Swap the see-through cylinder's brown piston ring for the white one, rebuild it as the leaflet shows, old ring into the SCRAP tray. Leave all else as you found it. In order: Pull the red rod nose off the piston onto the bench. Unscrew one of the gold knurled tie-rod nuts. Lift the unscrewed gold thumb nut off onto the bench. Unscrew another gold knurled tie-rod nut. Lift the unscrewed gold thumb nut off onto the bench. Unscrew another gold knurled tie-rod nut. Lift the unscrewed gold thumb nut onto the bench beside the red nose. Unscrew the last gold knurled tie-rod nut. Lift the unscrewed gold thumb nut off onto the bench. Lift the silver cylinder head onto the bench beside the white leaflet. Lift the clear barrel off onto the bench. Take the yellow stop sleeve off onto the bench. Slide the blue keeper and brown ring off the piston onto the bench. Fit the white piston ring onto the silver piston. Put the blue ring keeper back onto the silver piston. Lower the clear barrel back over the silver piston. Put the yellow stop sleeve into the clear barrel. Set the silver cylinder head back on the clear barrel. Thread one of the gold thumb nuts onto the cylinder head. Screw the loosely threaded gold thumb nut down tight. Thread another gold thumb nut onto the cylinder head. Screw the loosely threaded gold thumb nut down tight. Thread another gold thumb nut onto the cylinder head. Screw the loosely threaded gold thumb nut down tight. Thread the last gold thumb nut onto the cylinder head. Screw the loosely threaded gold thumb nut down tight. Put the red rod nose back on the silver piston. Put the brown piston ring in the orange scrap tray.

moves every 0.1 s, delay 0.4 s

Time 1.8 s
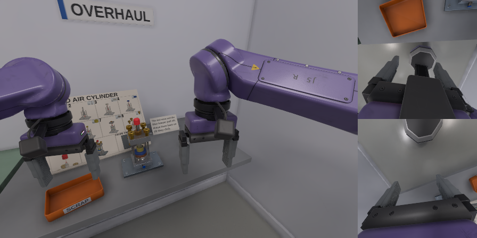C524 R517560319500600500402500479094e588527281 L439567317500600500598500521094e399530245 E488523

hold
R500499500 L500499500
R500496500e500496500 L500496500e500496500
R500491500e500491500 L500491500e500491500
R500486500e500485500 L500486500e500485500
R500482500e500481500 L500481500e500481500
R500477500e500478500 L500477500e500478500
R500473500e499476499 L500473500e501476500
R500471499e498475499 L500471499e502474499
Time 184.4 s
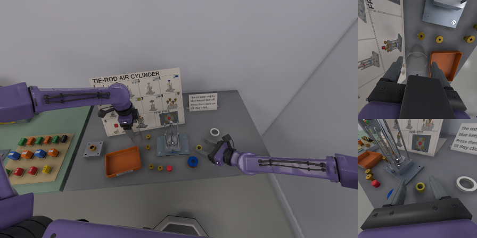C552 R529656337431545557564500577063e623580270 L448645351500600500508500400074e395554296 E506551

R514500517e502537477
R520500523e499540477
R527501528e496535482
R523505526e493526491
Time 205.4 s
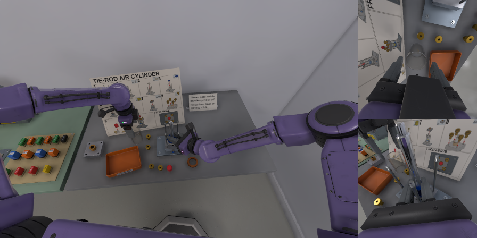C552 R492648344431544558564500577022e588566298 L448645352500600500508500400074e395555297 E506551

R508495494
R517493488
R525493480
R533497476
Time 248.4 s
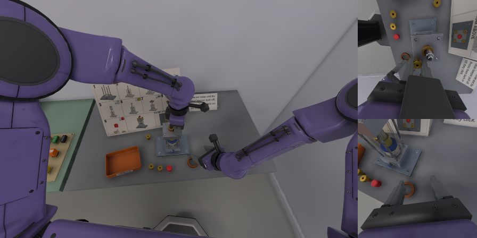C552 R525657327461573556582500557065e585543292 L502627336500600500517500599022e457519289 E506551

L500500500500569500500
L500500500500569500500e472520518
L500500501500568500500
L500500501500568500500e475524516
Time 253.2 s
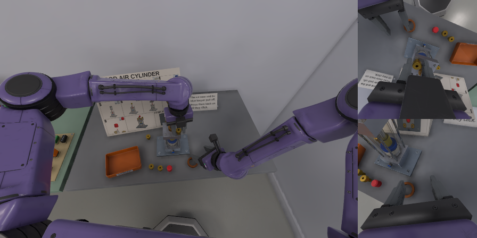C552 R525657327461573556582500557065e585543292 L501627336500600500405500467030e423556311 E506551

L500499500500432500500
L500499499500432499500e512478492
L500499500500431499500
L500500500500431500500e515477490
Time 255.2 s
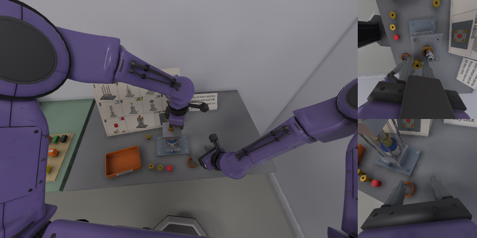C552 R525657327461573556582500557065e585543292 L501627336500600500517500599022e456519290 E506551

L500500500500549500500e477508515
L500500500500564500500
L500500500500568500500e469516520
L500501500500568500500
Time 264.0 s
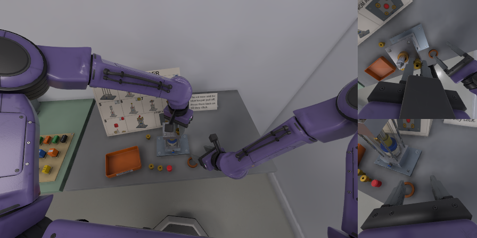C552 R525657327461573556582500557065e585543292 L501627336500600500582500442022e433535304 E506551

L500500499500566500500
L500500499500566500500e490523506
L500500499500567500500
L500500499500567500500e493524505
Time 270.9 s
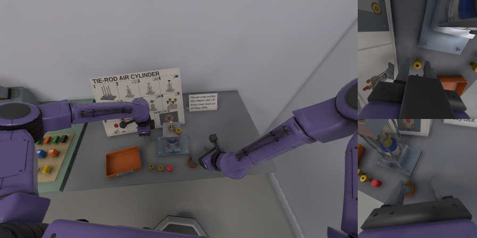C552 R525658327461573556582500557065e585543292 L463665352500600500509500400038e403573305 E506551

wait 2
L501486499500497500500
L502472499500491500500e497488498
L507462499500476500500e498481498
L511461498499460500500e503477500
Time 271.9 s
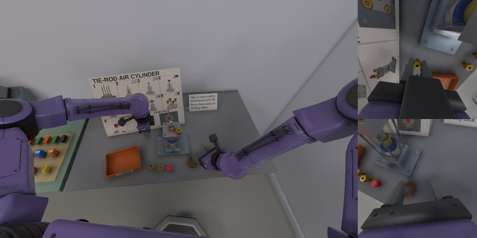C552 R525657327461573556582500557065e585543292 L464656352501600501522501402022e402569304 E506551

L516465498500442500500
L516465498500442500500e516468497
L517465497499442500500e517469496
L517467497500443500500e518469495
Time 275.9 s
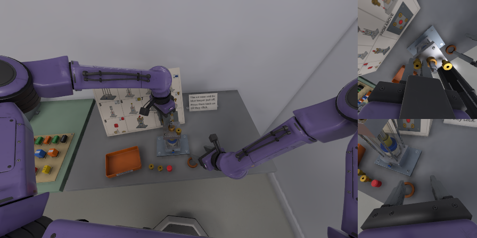C552 R525657327461573556582500557065e585543292 L486627349500600500559500420022e418546307 E506551

L500501499500568500500e494522503
L500501499500569500500
L500501499500569500500e495521502
L500501499500569500500
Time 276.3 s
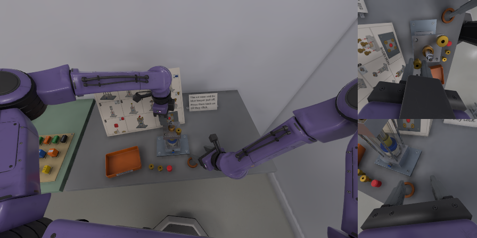C552 R525657327461573556582500557065e585543292 L486627349500600500474500403022e415554308 E506551

L500501499500569500500e498520502
L500501499500569500500
L500501499500569500500e498521501
L500501499500568500500
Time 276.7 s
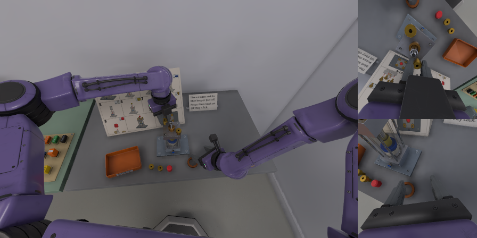C552 R525657327461573556582500557065e585543292 L486627349500600500408500460022e413561309 E506551

L500501499500568500500e500520502
L500501499500569500500e501525500
L500501499500565500500
L500501499500544500500
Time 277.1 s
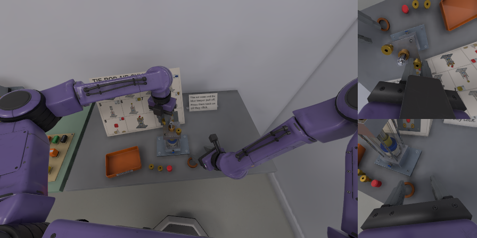C552 R525658327461573556582500557065e585543292 L486627349500600500412500547022e412568309 E506551

L500501499500520500500
hold
hold
hold
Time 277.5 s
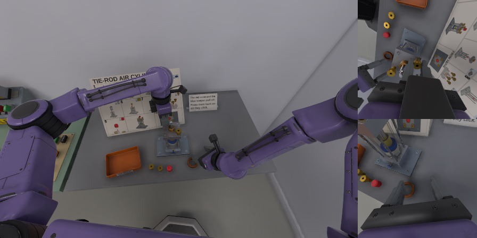C552 R525658327461573556582500557065e585544292 L486628349500600500480500598022e412577309 E506551

L500500500500500500500
hold
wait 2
L500500500500500500510
L500500499500499500508
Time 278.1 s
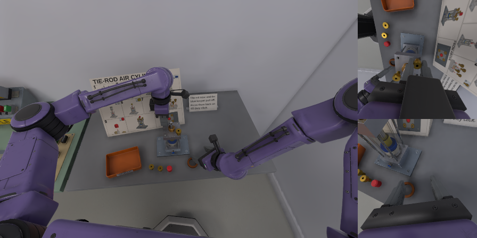C552 R525658327461573556582500557065e585544293 L486628349500600500499500600022e412578310 E506551

L500501499
hold
L500500500500491500500
L500500500500468500500
L500499500500446500500e500485501
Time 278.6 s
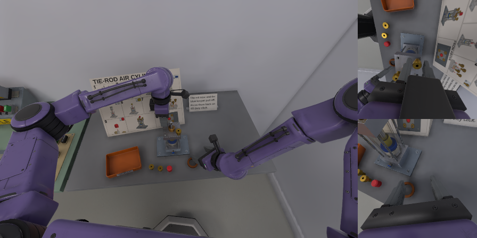C552 R525658327461573556582500557065e585544293 L486628349500600500498500600030e412578310 E506551

L500500500500434500500
L500499500500432500500e500485500
L500499500500431500500
L500500500500431500500e502483500
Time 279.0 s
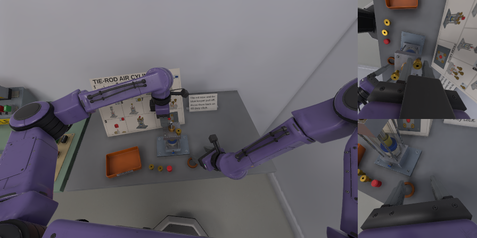C552 R525658327461573556582500557065e585544293 L486628349500600500483500599030e412576310 E506551

L500500500500431500500e502484500
L500500500500432500500
L500500499500432500500e502484499
L500500499500432500500
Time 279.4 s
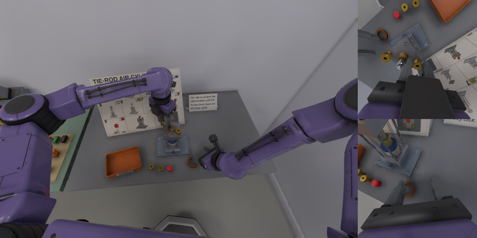C552 R525658327461573556582500557065e585544293 L486628349500600500413500550030e412570310 E506551

L500499500500431500500e505482499
L500499500500431500500
L500500500500432500500e507482499
L500500500500432500500
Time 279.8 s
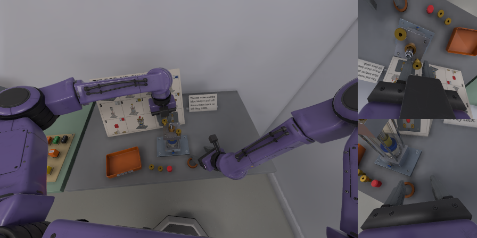C552 R525659327461573556582500557065e585544293 L486628349500600500407500463030e413564309 E506551

L500499500500432500500e508482498
L500499500500431500500
L500500499500431500500e509481497
L500500500500431500500
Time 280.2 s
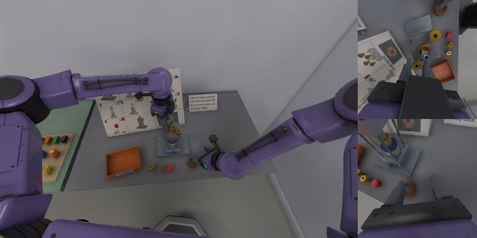C552 R525658327461573556582500557065e585544293 L486628349500600500471500404030e414556309 E506551

L500499500500432500500e511481496
L500499500500432500500
L500500500500432500500e513480494
L500500500500431500500
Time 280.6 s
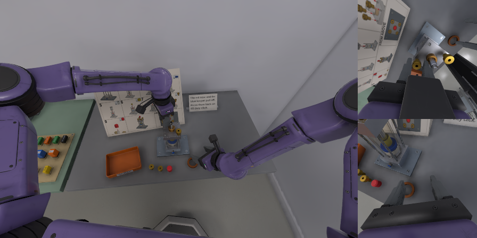C552 R525658327461573556582500557065e585544293 L486628349500600500557501418030e418549307 E506551

L500500500500431499500e516479493
L500499500500432500500
L500499499500432500500e519480491
L500499500500432500500
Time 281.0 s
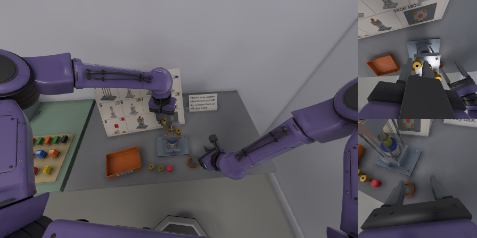C552 R525658327461573556582500557065e585544293 L486628349499600500600501493030e422541305 E506551

L500500499501432500500e523481489
L500500500501441500500
L500500500500464500500
L500500500500486500470
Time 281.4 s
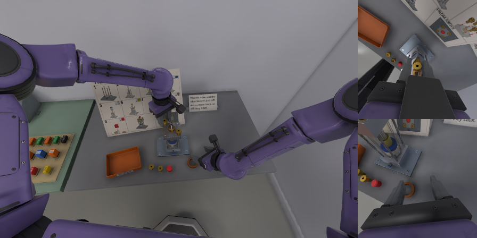C552 R525659327461573556582500557065e585544293 L486628349500600500568501573030e430532302 E506551

hold
L499500500500500500500
hold
L500500499500510500500
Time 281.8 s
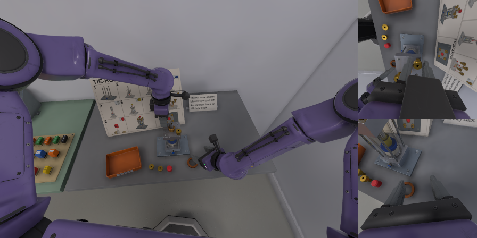C552 R525658327461573556582500557065e585544293 L486628349500600500504500600030e437526299 E506551

L500500499500533500500
L500500499500554500500
L500500499500566500500e476518510
L500500499499568500500
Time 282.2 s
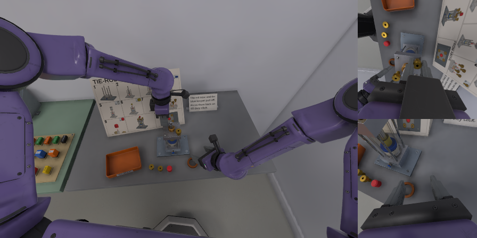C552 R525658327461573556582500557065e585544293 L486628349500600500497500600022e438526299 E506551

L500500499499569500500e476523511
L500500499499568500500
L500500499499568500500e480524509
L500500499499568500500
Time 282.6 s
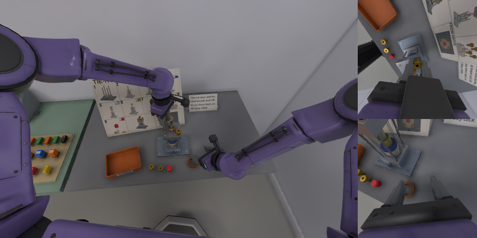C552 R525658327461573556582500557065e585544293 L487628349500600500553500585022e432530301 E506551

L500500500499569500500e484524507
L500500500500569500500
L500500500500569500500e487523506
L501500499500568500500
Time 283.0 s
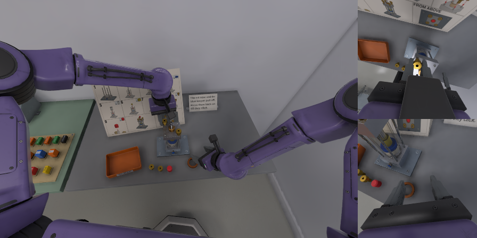C552 R525658327461573556582500557065e585544293 L486628348500600500599500512022e424538304 E506551

L501500499500568500500e489522504
L501500499500568500500
L501500499500569500500e492521503
L501500499500569500500
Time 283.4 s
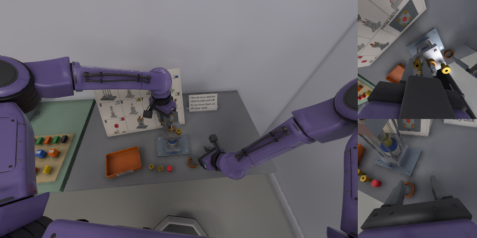C552 R525658327461573556582500557065e585544293 L486628349500600500571500430022e419546307 E506551

L501500499500569500500e495520503
L501500499500568500500e494521502
L501500499500568500500
L501500499500569500500e498518502
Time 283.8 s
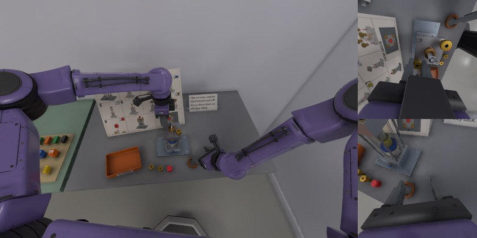C552 R525658327461573556582500557065e585544293 L486628349500600500490500401022e415554308 E506551

L501500498499569500500e497518501
L500500498500569500500
L500500498500568500500e498520501
L500500498500568500500
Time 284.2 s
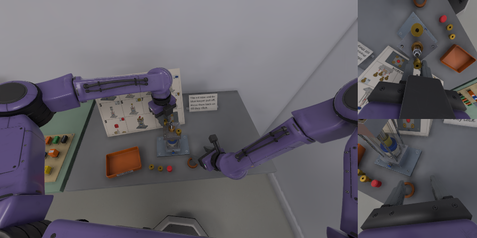C552 R525658327461573556582500557065e585544293 L486628349500600500422500437022e413561309 E506551

L500500498500569500500e500518502
L500500498500569500500
L500500499500569500500e501519500
L500500499500559500500
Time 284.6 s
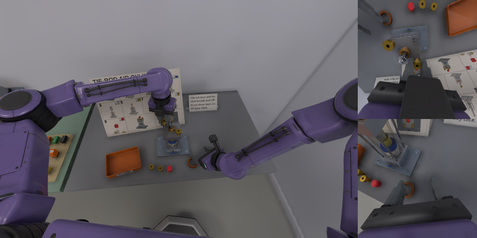C552 R525658327461573556582500557065e585544292 L486628349500600500405500532022e412568309 E506551

L500500499500536500500
L500500499500515500500
hold
hold
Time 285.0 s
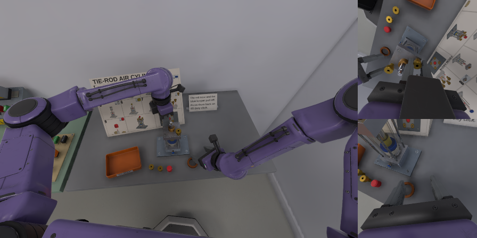C552 R525658327461573556582500557065e585544292 L486628349500600500466500594022e412575309 E506551

L499500499500500500510
L499500499500500501508
L499500499500498501500
L500500500500479500500e500498500
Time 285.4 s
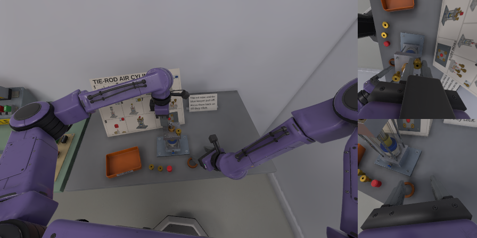C552 R525658327461573556582500557065e585544293 L486628349500600500498500600022e412577309 E506551

L501500500500455500500
L500499500500438500500
L500499500500433500500e500482500
L500499500500432500500
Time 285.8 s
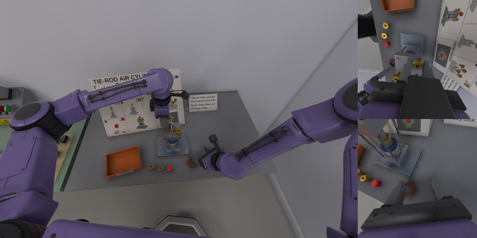C552 R525658327461573556582500557065e585544293 L486628349499600500498500600030e412577310 E506551

L500500500501431500500e501486500
L500499500501431500500
L500500499500432500500e501484499
L500500500500432500500
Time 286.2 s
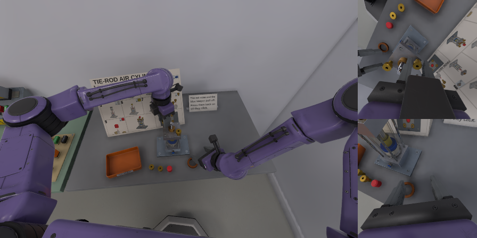C552 R525659327461573556582500557065e585544293 L486628349500600500435500576030e412572310 E506551

L500500500500431500500e503484499
L500499500500431500500
L500499499500432500500e504481498
L500499500500432500500e505481498
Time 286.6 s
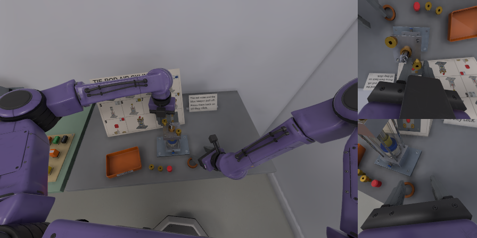C552 R525659327461573556582500557065e585544293 L486629349500600500400500496030e413566309 E506551

L500500500500431500500
L500500500500431500500e508481498
L500500500500432500500
L500499500500432500500e508482497
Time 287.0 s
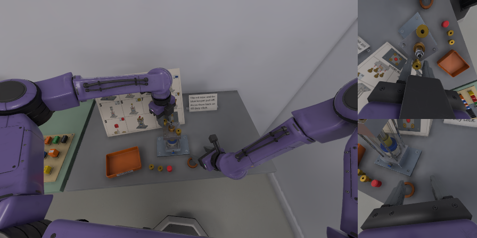C552 R525658327461573556582500557065e585544293 L486628348500600500441500420030e414558309 E506551

L500499500500432500500
L500499500500431500500e511480496
L500500500500431500500
L500500500500431500500e513480494
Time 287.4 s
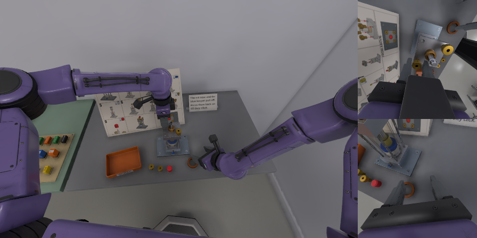C552 R525658327461573556582500557065e585544293 L486629348500600500526500403030e416551308 E506551

L500499500500432500500
L500499500500432500500e516479493
L500499500500432500500
L500500500500432500500e520480492
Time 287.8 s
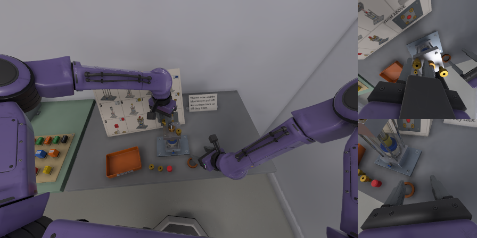C552 R525658327461573556582500557065e585544293 L486629349500600500592500460030e421543306 E506551

L500500500500432500500
L500500500500431500500e523481490
L500499499501433500500
L500499500501452500500
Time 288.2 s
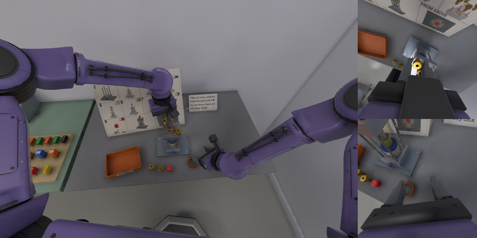C552 R525658327461573556582500557065e585544293 L486628349500600500588500547030e427535304 E506551

L500499500500476500470
hold
L499501500
hold
